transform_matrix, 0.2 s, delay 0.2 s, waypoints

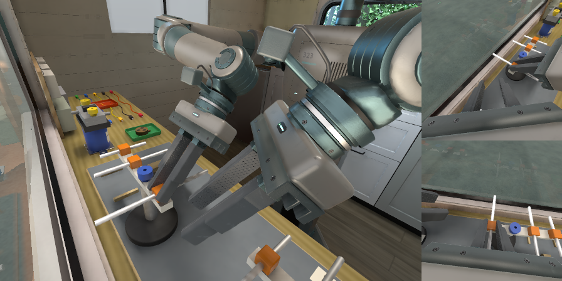R 741 -4 166, 65 -4 -76, -6 -100 0, 23. L 755 121 222, 44 -47 -77, -73 -69 0, 43. Base. Camera 872 259 436, -61 -62 -49, -73 68 5
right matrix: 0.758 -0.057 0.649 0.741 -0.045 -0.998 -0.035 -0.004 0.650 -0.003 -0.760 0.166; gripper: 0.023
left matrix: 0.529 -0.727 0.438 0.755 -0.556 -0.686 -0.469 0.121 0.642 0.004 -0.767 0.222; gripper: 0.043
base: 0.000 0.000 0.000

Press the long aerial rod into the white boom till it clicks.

right matrix: 0.763 -0.054 0.644 0.741 -0.044 -0.999 -0.032 -0.004 0.644 -0.004 -0.765 0.168; gripper: 0.037
left matrix: 0.528 -0.727 0.438 0.755 -0.557 -0.686 -0.468 0.120 0.641 0.003 -0.767 0.222
